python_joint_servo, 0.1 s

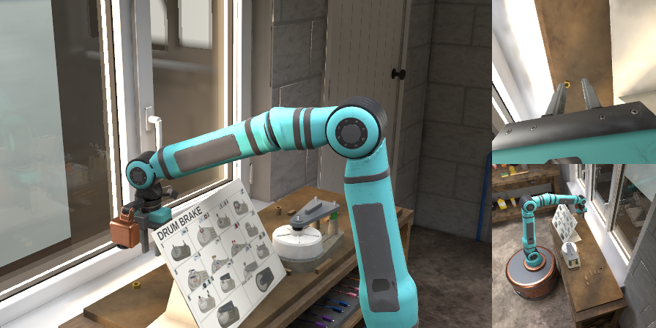R joints -15 7 105 -2 68 -83, 687 161 834, 0 -3 -100, -99 -15 0, 31. Base. Camera -388 1252 1564, 55 -78 -31, -82 -58 1
arm.servo_j([-0.263, 0.127, 1.829, -0.035, 1.190, -1.443])
arm.gripper.move(0.031)
base.move(0.000, 0.000, 0.000)

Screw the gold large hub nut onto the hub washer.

arm.servo_j([-0.293, 0.198, 1.836, -0.009, 1.102, -1.450])
